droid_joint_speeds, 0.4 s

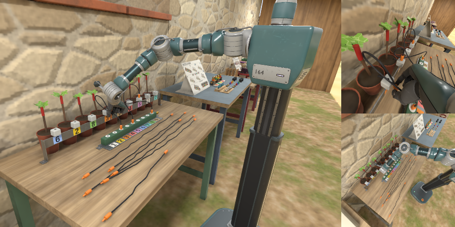R joints 73 69 -116 61 -113 77 -8, 377 -682 112, 16 -39 -91, -92 -39 0, 4, tips 15 32 124, 16 59 126, 7 43 74, -10 41 66, -22 39 59. Torso joints 828. Base. Camera 926 284 558, -68 -63 -37, -70 71 6

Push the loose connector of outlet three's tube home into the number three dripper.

[0.04, 0.03, 0.01, 0.05, -0.02, 0.04, -0.01, 1.00, 0.002, 0.019, -0.006, 0.002, -0.022, -0.008, 0.000, 0.000, -0.004, 0.000, 0.000, -0.005, 0.000, 0.002, -0.006, 0.000, 0.000, 0.000, 0.000]
